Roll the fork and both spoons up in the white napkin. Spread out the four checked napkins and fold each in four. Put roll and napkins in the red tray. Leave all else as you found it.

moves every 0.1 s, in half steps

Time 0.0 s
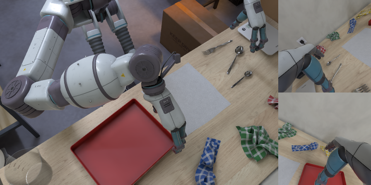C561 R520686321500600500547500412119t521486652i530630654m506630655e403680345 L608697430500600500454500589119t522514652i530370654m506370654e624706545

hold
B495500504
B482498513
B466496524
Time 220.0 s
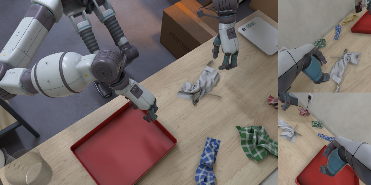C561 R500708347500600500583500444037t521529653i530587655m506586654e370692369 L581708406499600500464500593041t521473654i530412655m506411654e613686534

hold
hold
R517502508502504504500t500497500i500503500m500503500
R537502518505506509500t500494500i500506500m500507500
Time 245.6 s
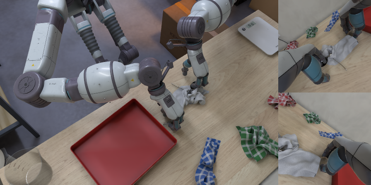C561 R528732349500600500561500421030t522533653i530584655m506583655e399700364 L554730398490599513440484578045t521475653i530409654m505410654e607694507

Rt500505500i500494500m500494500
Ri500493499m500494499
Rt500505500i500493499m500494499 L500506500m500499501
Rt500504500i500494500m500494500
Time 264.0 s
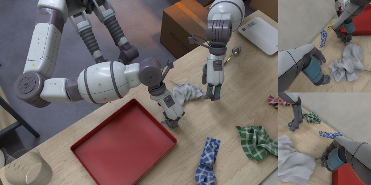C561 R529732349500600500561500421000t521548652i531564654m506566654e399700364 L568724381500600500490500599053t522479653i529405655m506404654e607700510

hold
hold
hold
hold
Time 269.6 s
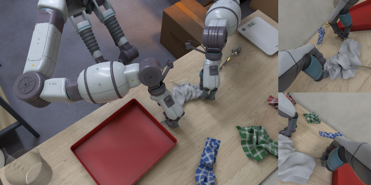C561 R528732349500600500561500421000t521548653i531564654m506566654e399700364 L567733382500600500490500599013t522462653i530428655m506430655e607704512

Lt500495500i500507499m500505500
Lt500495500i500507500m500505500
Lt500495500i500505500m500505500
Lt500494500i500506499m500505500
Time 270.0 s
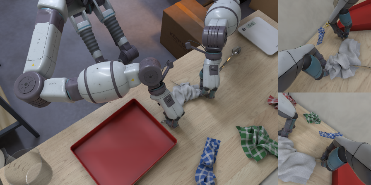C561 R529732349500600500561500421000t521548653i531564654m506565654e399700364 L567733382500600500490500599002t522458654i530435655m506436655e607704512

L500504498t500493500
Lt500492499
Lt500491499
Lt500490499
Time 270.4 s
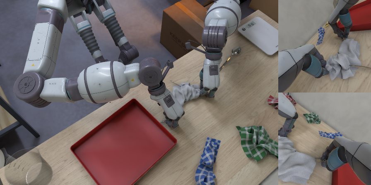C561 R528732349500600500561500421000t521548653i531564654m506565654e399700364 L567733382500600500490500599000t521455655i531437655m506439655e607704512

Lt501487496i499507497m500503498
Lt502475490i498517493m500507496
Lt504464484i498525489m501510494
Lt505463483i498526488m501509495
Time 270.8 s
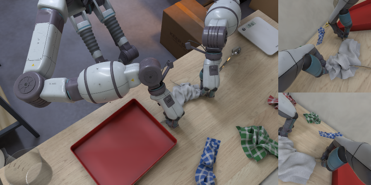C561 R528732349500600500561500421000t521548653i531564654m506565654e399700364 L567733382500600500490500599000t520452654i529436655m506444652e607704512

hold
hold
hold
hold
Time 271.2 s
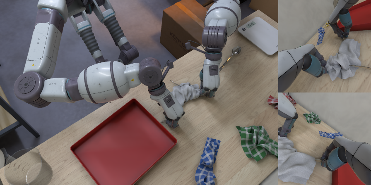C561 R529732349500600500561500421000t521548653i531564654m506565654e399700364 L567733382500600500490500599000t520450653i531437655m506445652e607704512

L500506500
hold
hold
L500504500
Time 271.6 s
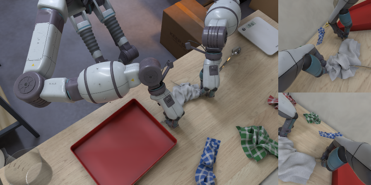C561 R528732349500600500561500421000t521548653i531564654m506565654e399700364 L567733382500600500490500599000t520450653i531437655m506445652e607704512

hold
L500506500
hold
hold
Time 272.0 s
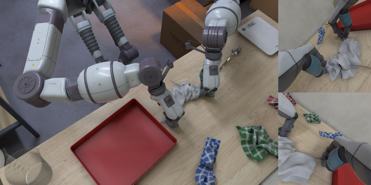C561 R528732349500600500561500421000t521548653i531564654m506565654e399700364 L567733382500600500490500599000t520450653i531437655m506445652e607704512

L500504500
hold
L500506500
hold
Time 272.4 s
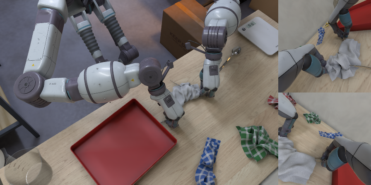C561 R529732349500600500561500421000t521548653i531564654m506565654e399700364 L567733382500600500490500599000t520450653i531437655m506445652e607704512

Rt506521492m500492496
hold
hold
hold
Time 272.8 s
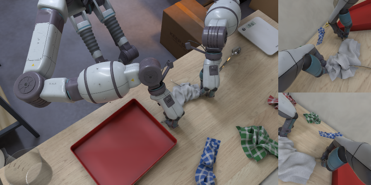C561 R528732349500600500561500421000t522548653i531564654m505565654e399700364 L567733382500600500490500599000t520450653i531437655m506445652e607704512

L502500502
L502496502
L504492504
L505488507m501505497
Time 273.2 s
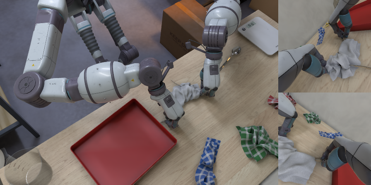C561 R529732349500600500561500421000t522548653i531564654m505565654e399700364 L567732382500600500490500599000t520450653i531437655m506445651e607703512

L507488507
L507490507
L509492509
L509494509
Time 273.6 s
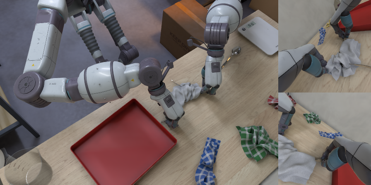C561 R529732349500600500561500421000t522548653i531564654m505565654e399700364 L569730384500600500490500599000t520451653i531437655m507445652e608702514

L511498511
L513500513
L515500515
L517498516
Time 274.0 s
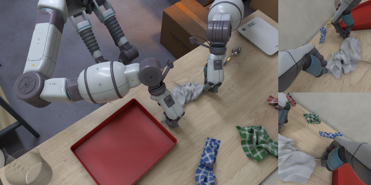C561 R529732349500600500561500421000t522548653i531564654m505565654e399700364 L571729386500600500490500599000t520450653i531437655m507444652e609702517

L518498518
L520498520
L520500522
Rt502522492m501495498 L520500520
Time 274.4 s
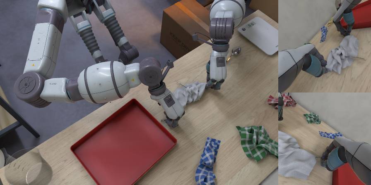C561 R529732349500600500561500421000t524547653i531565655m506562653e399700364 L574729390500600500490500599000t521450653i532435656m507444652e610702521

L520500520
L518500518e506492525
Ri498483492m500497498 L516500518
L517500516
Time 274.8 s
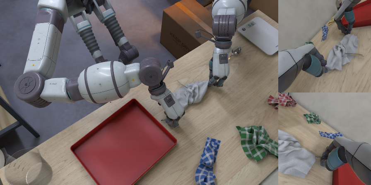C561 R529732349500600500561500421000t525548653i531566655m506562653e399700364 L578729393500600500490500599000t521448653i532434656m507444652e611701526

L515502513
Rt499521492 L515500511t504468485i496529487
L511502509
hold
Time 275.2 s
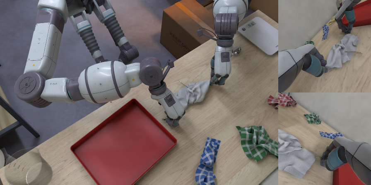C561 R529732350500600500561500421000t525548653i530566655m506562653e399700364 L579729395500600500490500599000t522448653i532432657m507444652e611701528

hold
Rt497521491m500498499
hold
hold
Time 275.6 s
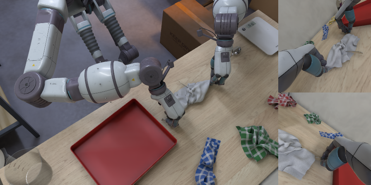C561 R529732350500600500561500421000t525548653i530566655m506562653e399700364 L579729395500600500490500599000t522448653i531432657m507444652e611701528

hold
L506500505
hold
Rt496521492
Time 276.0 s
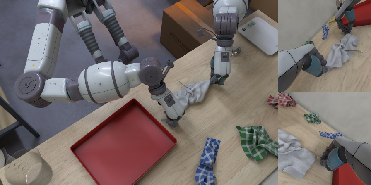C561 R529732350500600500561500421000t525548653i530566655m506562653e399700364 L579729395500600500490500599000t522447653i531432657m507444652e611701528

hold
hold
hold
hold
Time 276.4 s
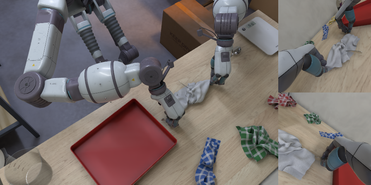C561 R529732350500600500561500421000t525548653i530566655m506562653e399700364 L579729395500600500490500599000t522447653i531432657m507444652e611701528

Rt495521492m500498500
hold
hold
hold
